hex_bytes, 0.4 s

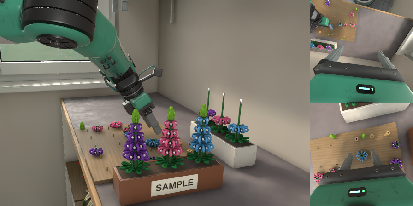R 2 284 832, 48 86 18, 36 0 -93, 57. L -128 -73 1094, 0 100 0, -39 0 92, 110. Base. Camera 358, 1 25 97, 100 -2 0

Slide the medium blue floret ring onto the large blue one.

7337E49717FB7F47DE7AC800800800800800800000800800800
